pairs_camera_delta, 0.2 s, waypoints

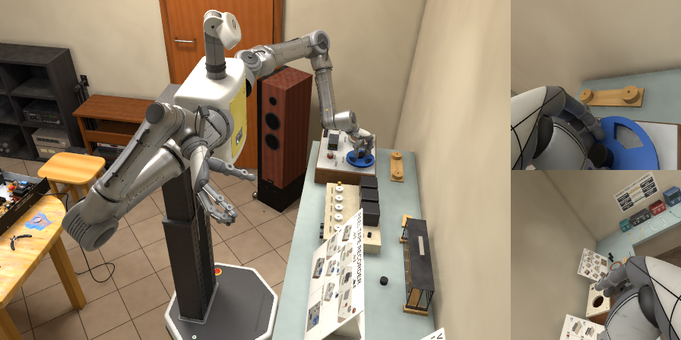R -31 54 972, 88 47 2, -36 69 -63, 104, tips 9 -10 133, 25 112 135, 7 113 135, -11 113 131. L 483 -73 1992, 1 81 59, -87 30 -40, 33, tips 15 -26 134, 26 -75 135, 7 -76 136, -11 -44 71. Base. Camera 1305, -1 -79 -61

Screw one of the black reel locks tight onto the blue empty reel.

R: position x=+1 y=+1 z=+0 thumb thumb_x=+0 thumb_y=+0 thumb_z=+0 | L: position x=-1 y=+1 z=-1 rotation rx=+1.3 ry=-14.9 rz=-10.7 grip=+1 thumb thumb_x=+0 thumb_y=+0 thumb_z=+0 index index_x=+0 index_y=+0 index_z=+0 middle middle_x=+0 middle_y=+0 middle_z=+0 ring ring_x=+0 ring_y=+0 ring_z=-1 | base forward=+0 left=+0 turn_left=+0.0
